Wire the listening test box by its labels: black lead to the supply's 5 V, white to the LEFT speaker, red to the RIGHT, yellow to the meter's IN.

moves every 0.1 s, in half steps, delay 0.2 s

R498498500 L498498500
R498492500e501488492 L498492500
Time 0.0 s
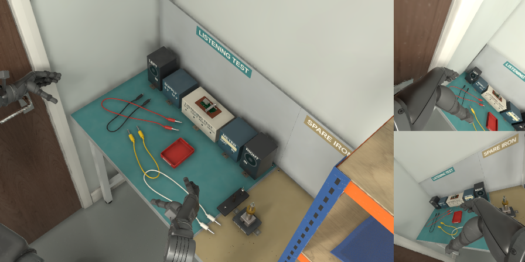C555 R496803404445545570580503560096t515488623i521606624m504606625r487607622l472604602e481837304 L397805500590543505509492401096t515512623i521394624m504394625r487393622l472396602e331849438

R498478500e505466480 L498478500e505482497
R498460500e506440473 L496460499e507464495
R496446499e508428473 L496448499e507452495
R496438499e510420475 L498438500e508444499
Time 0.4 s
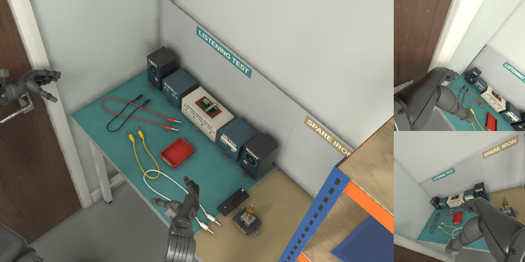C555 R496801404445545570580503560096t515488623i521606624m504606625r487607622l472604602e481834303 L397802500590543505509492401096t515512623i521394624m504394625r487393622l472396602e331848438

R498442500e507428481 L498444502e507446497
R500450502e502436484 L498450502e505450495
R500456502e500442486 L498458502e503456490
R498456502e502440486 L500458502e505456493
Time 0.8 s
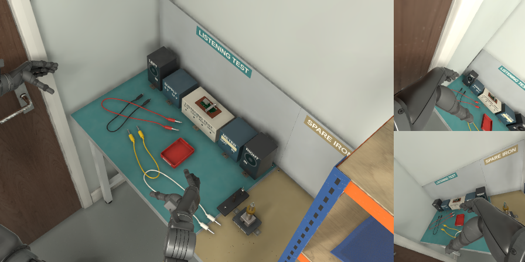C555 R496788404445545570580503560096t515488623i521606624m504606625r487607622l472604602e483816298 L396790500590543505509492401096t515512623i521394624m504394625r487393622l472396602e333835438

R498460502e500444486 L498462502e503458490
R498474502e496456487 L498476502e502470486
Re497476492
hold
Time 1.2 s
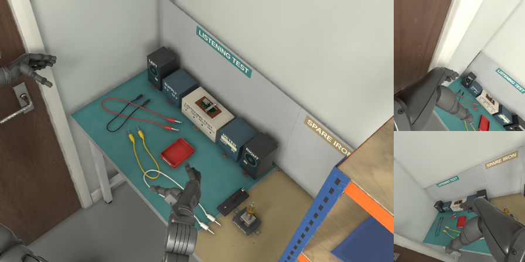C555 R496781404445545570580503560096t515488623i521606624m504606625r487607622l472604602e483806295 L397783500590543505509492401096t515512623i521394624m504394625r487393622l472396602e334827436

hold
hold
hold
hold
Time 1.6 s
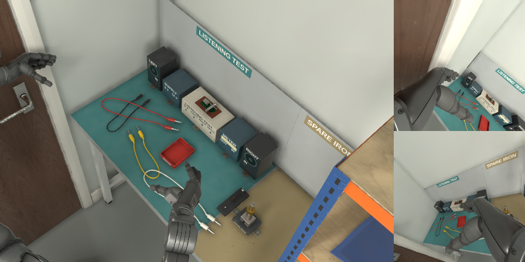C555 R496781405445545570580503560096t515488623i521606624m504606625r487607622l472604602e483805294 L397783500590543505509492401096t515512623i521394624m504394625r487393622l472396602e334827435

Li499500500m500507500r500502500
Li497500500m500533494r500520501l501508504
Li495500500m501556473r501552487l503537506
Li495500500m502551457r502563458l507561486
Lm502528460r502543447l506554460
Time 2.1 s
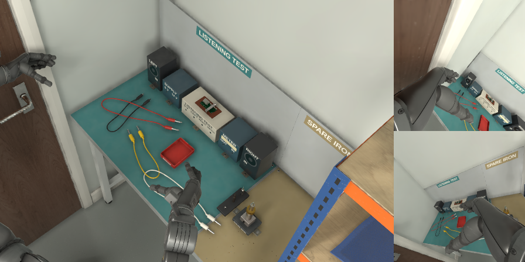C555 R496781405445545570580503560096t515488623i521606624m504606625r487607622l472604602e483805294 L397783500590543505509492401086t515512623i518395624m504428618r488417622l473408608e334827435

Lr502515460l505528455
Lm501503491r501501486l501504473
Lm500501495r500500498l500500491
Lr500500498
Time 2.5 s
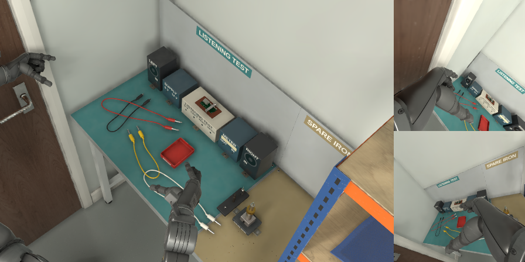C555 R496781405445545570580503560096t515488623i521606624m504606625r487607622l472604602e483805294 L397783500590543505509492401072t515512623i515395624m506456579r490460570l479462567e334827435

Ll500500498
Ri499500500m500496500 Lm500500499
Ri497500500m500476497r500484501l500495502 Lr500500498l500500498
Ri496500500m501449480r500456492l502471507 Ll500500498
Ri495500500m502445456r502438465l506442491
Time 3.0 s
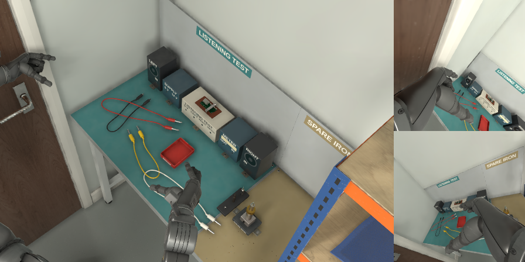C555 R496781405445545570580503560096t515488623i521606624m504606625r487607622l472604602e483805294 L397783500590543505509492401072t515512623i515395624m506457575r490460567l479461562e334827435

Rm502465456r503452448l507441463
Rm501487473r502478457l505466455
Rl501492466
Rm500499495r500500495l500500489
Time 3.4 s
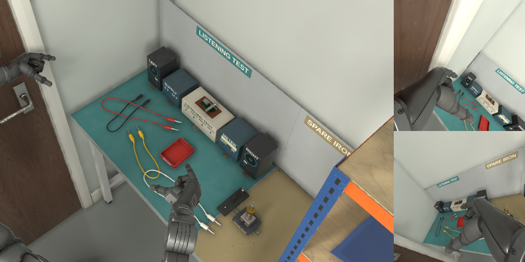C555 R496781405445545570580503560072t515488623i515605624m506545582r490541580l479540583e483805294 L397783500590543505509492401072t515512623i515395624m506457574r490460566l478461560e334827435

Rr500500498l500501495
Rr500500498l501500498
Rr500500498l500501498
Rr500500498
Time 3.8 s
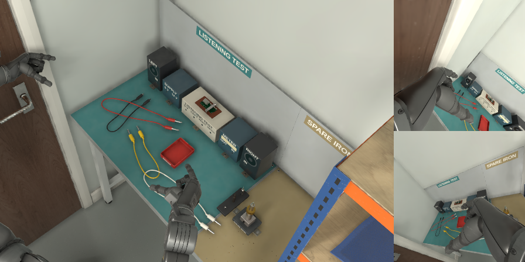C555 R496781405445545570580503560072t515488623i515605624m506544575r490540569l478538562e483805294 L397783500590543505509492401072t515512623i515395624m506457574r490460566l478461560e334827435

hold
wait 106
R486488512509500521500t500501500i500496501
R477478523517500539500t500506502i500488502
R479480521515498535500t500511501i500483497
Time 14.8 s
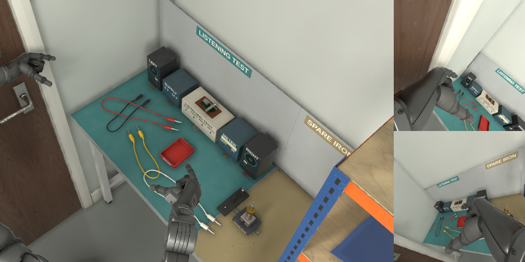C555 R496781405445545570580504560072t515488623i515605624m506544574r490540567l478539560e483805294 L397783500590543505509492401072t515512623i515395624m506457574r490460566l478461560e334827435

R488488510t500514501i500486495
Rt500512498i500489488
Rt500509493i501489485
Rt500510487i501489489
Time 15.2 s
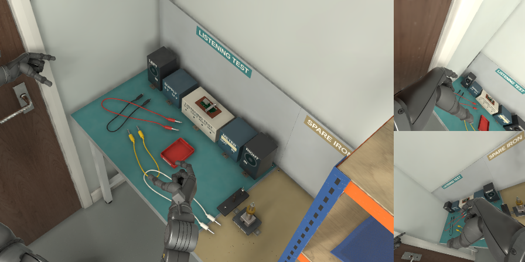C555 R493778408437528573577513562049t515501625i515586621m506544574r490540567l478539560e482808297 L397783500590543505509492401072t515512623i515395624m506457574r490460566l478461560e334827435

Rt500510484i501490494
Rt501510488i501491499
R496496501t501512494i501495500
Rt501511498i501495500
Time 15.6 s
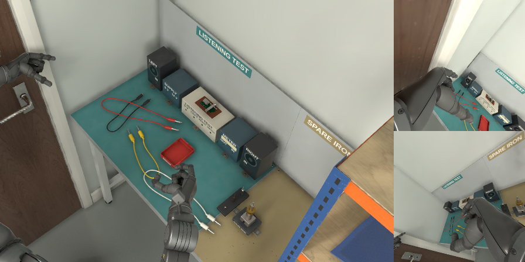C555 R493778408437528573578513562029t516514610i516573608m506544574r490540567l478539560e482808297 L397783500590543505509492401072t515512623i515395624m506457574r490460566l478461560e334827435

Ri500499500
R496498499t500502499i501494498m500500499r500501498l501500499
Rt500495500i500498500m501500500r500500499l501500500
Rt501500500i500498500m501500500
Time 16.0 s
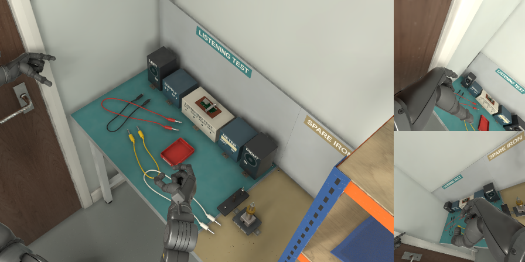C555 R493777408437528573578513562015t517526606i517568608m506544574r490540567l478539560e483808297 L397783500590543505509492401072t515512623i515395624m506457574r490460566l478461560e334827435

Rt501503500m500500501
hold
R495496503501500504500i500498500m499500500
R491492507505500511500t500508497i501491496m500500498r500501498l500500498
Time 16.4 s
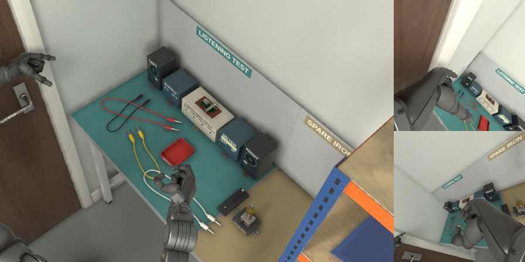C555 R493777408437528573578513562013t518527606i517565608m506543575r490540566l479539560e482808297 L397783500590543505509492401072t515512623i515395624m506457574r490460566l478461560e334827435

R486488510507500521500t500501500i500501500m500500499r500501500l499500500
R482484516510498532500t500500501i500502501m500500501r500500501l500500501e499506506
R479480519510496542500m500500501r500500501l500500501e501504508
R477474523513496550500e500506512
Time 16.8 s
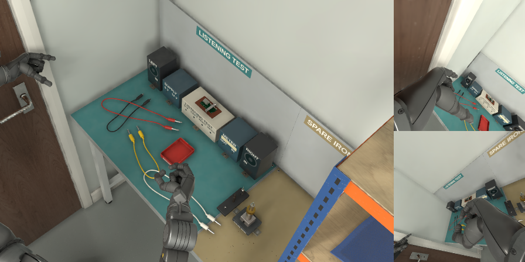C555 R491776409435519573576519562007t518531605i518562606m506543573r490541565l478539559e482809298 L397783500590543505509492401072t515512623i515395624m506457574r490460566l478461560e334827435

R474470525514496561500e497514518
R474466527516494571500e497514522
R478462527515490581500e497516524
R482462528514488589500e496516526
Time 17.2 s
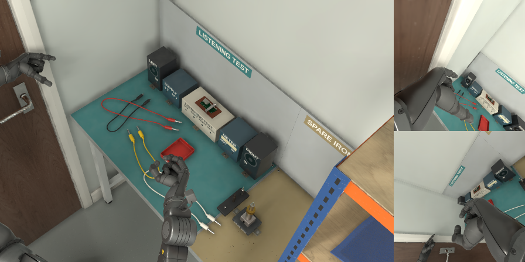C555 R487770414431488572564539567010t518529607i518565608m506543574r490540566l478539560e482810301 L397783500590543505509492401072t515512623i515395624m506457574r490460566l478461560e334827435

R486462530512484599500e496518530
R491466533509482608500e495520532
R497468536506478614500e495518536
R503476539503474620500e495518538
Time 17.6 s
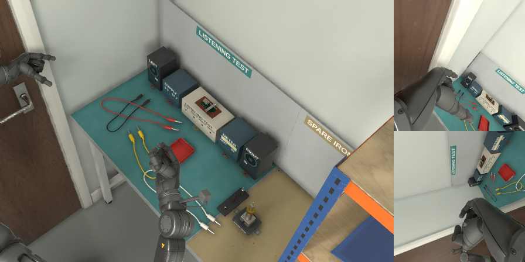C555 R485760420452438562517562576010t518529607i518565608m506543574r490540566l478539560e481815307 L397783500590543505509492401072t515512623i515395624m506457574r490460566l478461560e334827435

R506484543502470626500e494518540
R509498550497464631500e494518542
R506510555495460635500
R501522561491458636500
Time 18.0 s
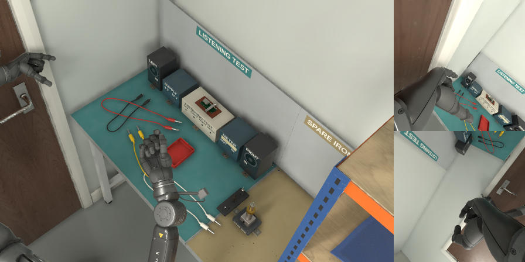C555 R488756427498417556460553575010t518529607i518565608m506543574r490540566l478539560e480817313 L397783500590543505509492401072t515512623i515395624m506457574r490460566l478461560e334827435

R493534566489456636500
R484546570486452637500
R473556575484452637500
R459562577480452637500
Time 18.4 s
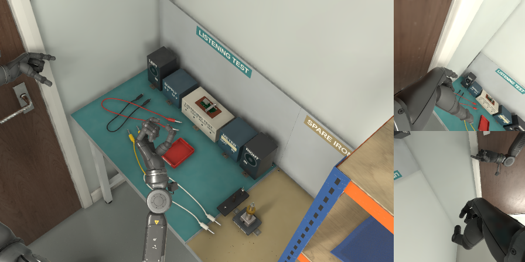C555 R490764442551451571415486551010t518529607i518565608m506543574r490540566l478539560e479821324 L397783500590543505509492401072t515512623i515395624m506457574r490460566l478461560e334827435

R445566575479454634500
R435574574475458634500e491504551
R428580568471466631500e491502551
R422582564465472628500e491500551
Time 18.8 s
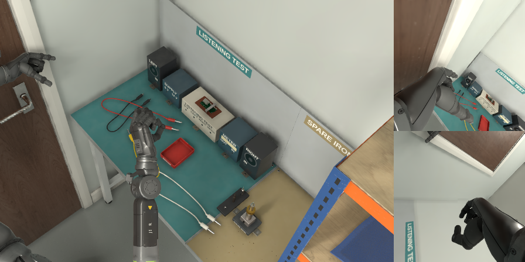C555 R482777456547503588440428535010t518529607i518565608m506543574r490540566l478539560e478822332 L397783500590543505509492401072t515512623i515395624m506457574r490460566l478461560e334827435

R421586555463482620500e486500553
R425586546457492605500e486500553
R426586536453498590500e485498550
R422582525452500582500e483498548
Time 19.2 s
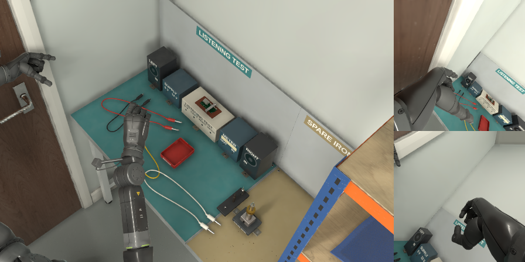C555 R466796469508549587504413549010t518529607i518565608m506543574r490540566l478539560e475822342 L397783500590543505509492401072t515512623i515395624m506457574r490460566l478461560e334827435

R419574515454502570500e484496544
R419570504453504562500e486496542
R424562497454504552500e486494538
R430552492459504545500e487494535
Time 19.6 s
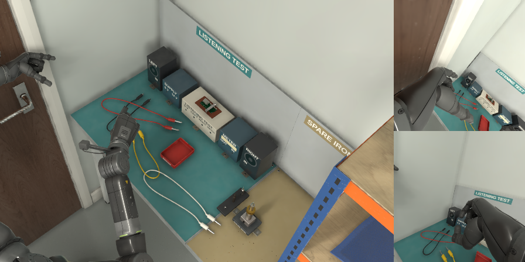C555 R449813473475570567544447572010t518529607i518565608m506543574r490540566l478539560e472822351 L396783500590543505509492401072t515512623i515395624m506457574r490460566l478461560e334827435

R437544487463502535500e488494531
R446536484468502528500e490494525
R456526486473502522500e493494521
R465520487479502517500e493494517
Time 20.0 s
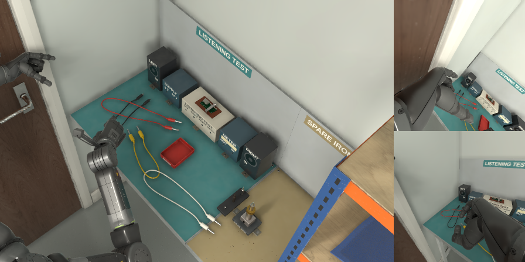C555 R435824471455576547556483581010t518529607i518565608m506543574r490540566l478539560e469822358 L396783500590543505509492401072t515512623i515395624m506457574r490460566l478461560e334827435

R477512491486502510500e496496512
R487504492491502505500
hold
hold
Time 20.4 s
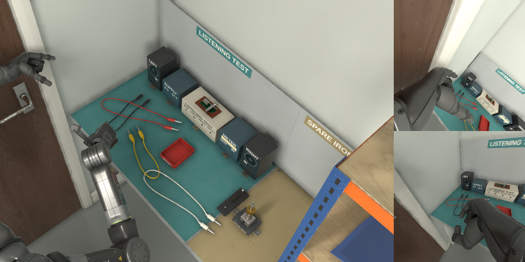C555 R428828469448576538559499581010t518529607i518565608m506543574r490540566l478539560e468821361 L396783500590543505509492401072t515512623i515395624m506457574r490460566l478461560e334827435

hold
hold
hold
R503498496
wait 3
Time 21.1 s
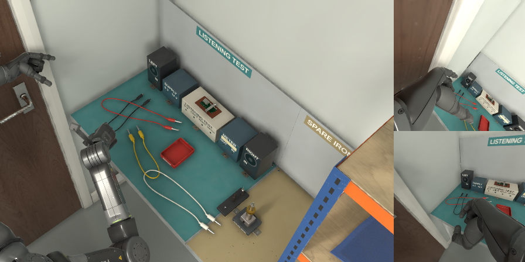C555 R428828468448577538559500581010t518529607i518565608m506543574r490540566l478539560e468821361 L396783500590543505509491401072t515512623i515395624m506457574r490460566l478461560e334827435

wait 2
B504496495
B512489487
B521481477
B528473467
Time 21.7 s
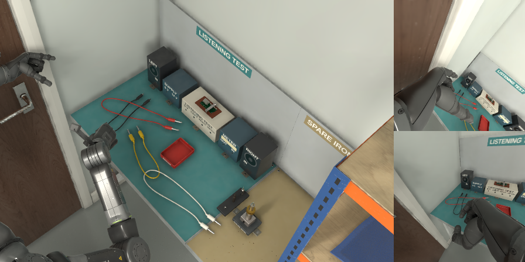C555 R429828468448577538559500581010t518529607i518565608m506543574r490540566l478539560e468821361 L397783500590543504509492401072t515512623i515395624m506457574r490460566l478461560e335827436

B535466459
B541460453
B545456448
B547453444
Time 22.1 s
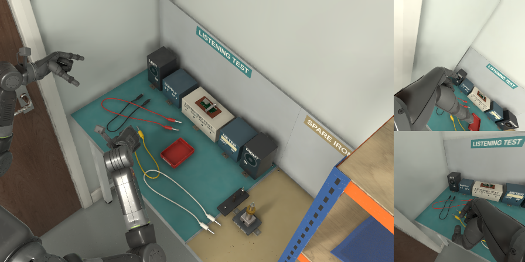C555 R453828466452577542566500575010t518529607i518565608m506543574r490540566l478539560e483821356 L424783501590543496500492400072t515512623i515395624m506457574r490460566l478461560e357826442

B548451442
R499496496 B549451442
B547452444
B544456447
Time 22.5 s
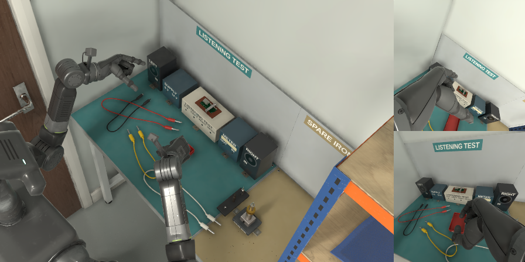C555 R497828458459577549577500564010t518529607i518565608m506543574r490540566l478539560e509821345 L474783497589543482484491402072t515512623i515395624m506457574r490460566l478461560e397827449

B540460452
B535466459
B528473468
B520481477
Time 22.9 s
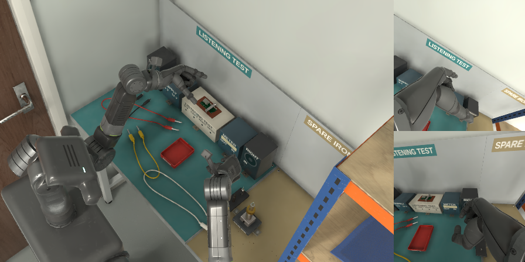C555 R541828441468577556587500550010t518529607i518565608m506543574r490540566l478539560e535821326 L525783483584543468468492406072t515512623i515395624m506457574r490460566l478461560e445827449

B512489486
hold
hold
hold
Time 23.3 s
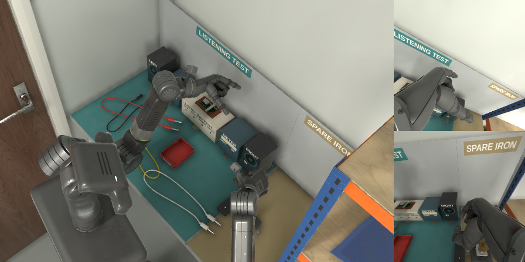C555 R556828433471576557589501545010t518529607i518565608m506543574r490540566l478539560e541821321 L543783476582543463463492408072t515512623i515395624m506457574r490460566l478461560e456827448

hold
hold
hold
hold
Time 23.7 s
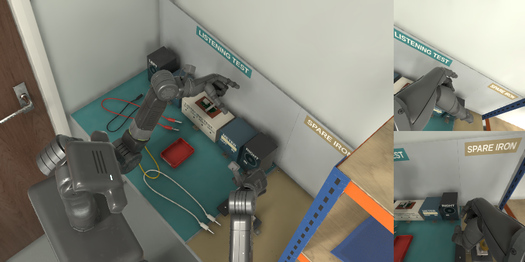C555 R555828434471577557589500545010t518529607i518565608m506543574r490540566l478539560e541821321 L541783477582543463463492408072t515512623i515395624m506457574r490460566l478461560e456827448

hold
hold
hold
hold
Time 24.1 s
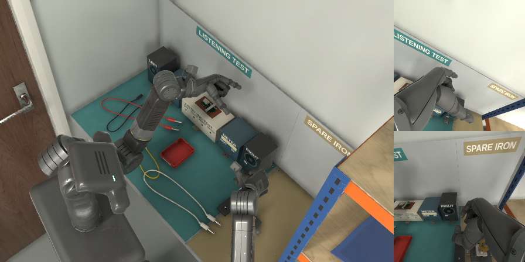C555 R556828434471577557589500545010t518529607i518565608m506543574r490540566l478539560e541821321 L542783477582543463463492408072t515512623i515395624m506457574r490460566l478461560e457827448

hold
hold
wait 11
L485512506500494502500t500498501i500506502
L467528518499488506500t500493502i500513502
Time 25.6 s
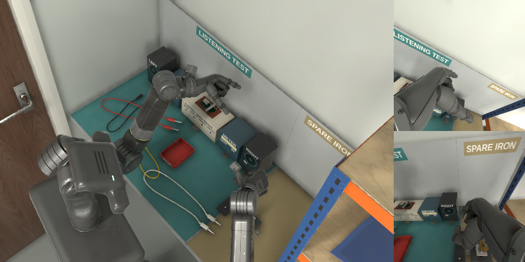C555 R556828434471577557589500545010t518529607i518565608m506543574r490540566l478539560e541821321 L542783477582543463463492408072t515512623i515395624m506457574r490460566l478461560e457827448

L449546529499482510500t500488501i500516498
L438554536498478514500t500487501i500512496
L429564542500472516500t500490500i500509489
L427568544500470516500i501511484
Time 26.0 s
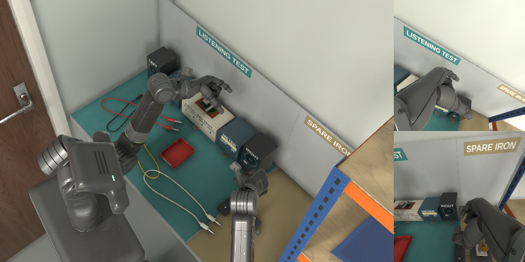C555 R556828434471577557589500545010t518529607i518565608m506543574r490540566l478539560e541821321 L535789481583547470471489405056t515504625i515410624m506457574r490460566l478461560e452829447

L425574546497470518500i501511487
L425572546497470518500t500500497i501510493
L425574546499470518500t500495493i501510499
L423574546499470518500t501489485i501505500
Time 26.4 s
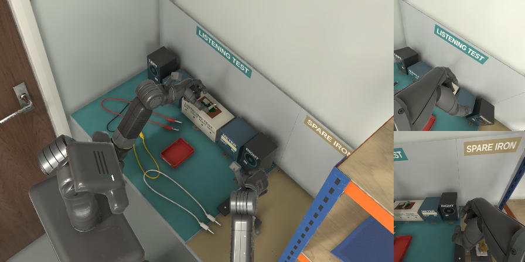C555 R556828434471577557589500545010t518529607i518565608m506543574r490540566l478539560e541821321 L521804491582556485492486401041t515496625i516424608m506457574r490460566l478461560e441835444

L425574546499470518500t501489484i501505500
L424572548498468516500t501491488i501504500
L427572546498468516500t500492495i500504500
L427574546497468518500t501491498e460508480
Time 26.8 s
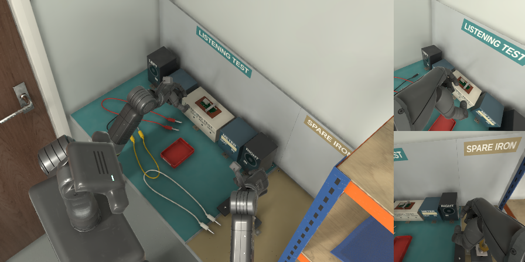C555 R556828434471577557589500545010t518529607i518565608m506543574r490540566l478539560e541821321 L506819501576565501514486402025t516484610i517432608m506457574r490460566l478461560e430839439

L427574546499470518500t500494499i500502499
L426572548499470518500t501493498i502509496m500500498r500499498l501499498
L426572548499470518500t500499500i500501500m500499500r500499500l501500500
L427572546497468518500t501497500i500498501
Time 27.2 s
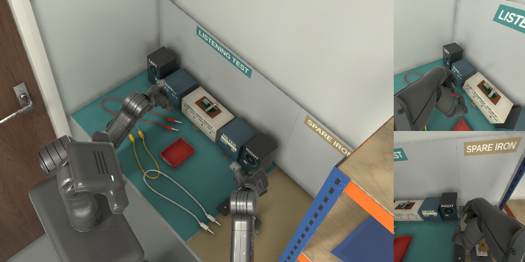C555 R555828434471577557589500545010t518529607i518565608m506543574r490540566l478539560e541820321 L491834511567573515535487407014t517475606i518435608m506457574r490460566l478461560e423840435

L429574546498468516500i499495502m500500501r500500501l500500501
L426574548499468518500e488502496
L428572548499470518500e490500503
L428570548499470518500e495498507
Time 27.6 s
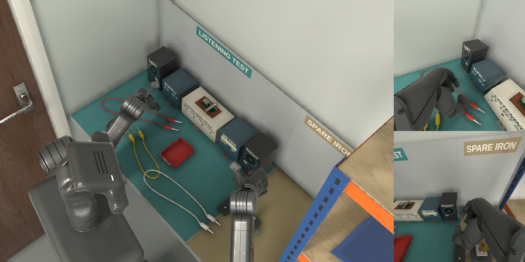C555 R555828434471577557589500545010t518529607i518565608m506543574r490540566l478539560e541820321 L477849522554580526555490417011t518471606i518435608m506456574r490459566l479461560e419841432

L435564541498474514500
L445556534498476512500
L458542526501482510500
L469530520501486508500
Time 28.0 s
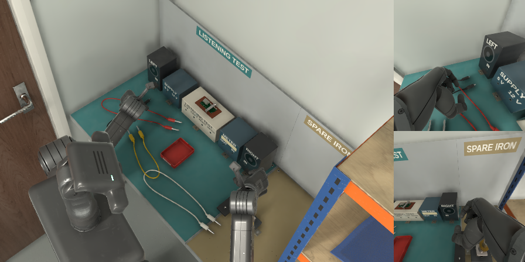C555 R555828434471577557589500545010t518529607i518565608m506543574r490540566l478539560e542821321 L462863531539586534570496429010t518471606i518435608m506457574r490459566l479461560e418841433

L482516512501492506500
hold
hold
hold
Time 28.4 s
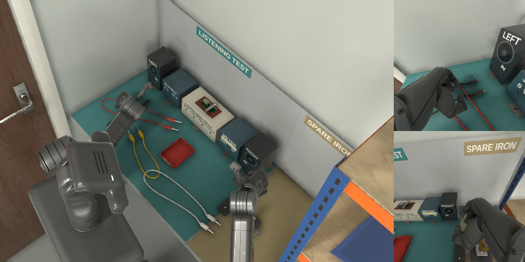C555 R555828434471577557589500545010t518529607i518565608m506543574r490540566l478539560e541821321 L457869535532587537576500435010t518471606i518435608m506457574r490459566l479461560e419841434

hold
hold
L501494496
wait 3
L511502506499500506500
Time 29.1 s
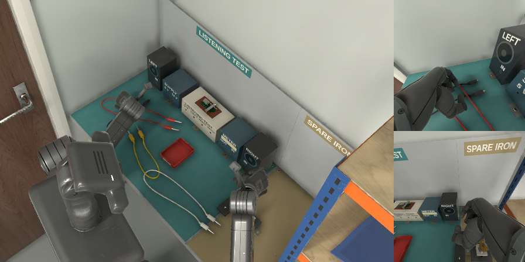C555 R555828434471577557589500545010t518529607i518565608m506543574r490540566l478539560e541821321 L457869535532587537576500435010t518471606i518435608m506457574r490459566l479461560e419841434

L524510516500500512500
L539516526504500517500
L542522528503500519500
L537522525504500517500
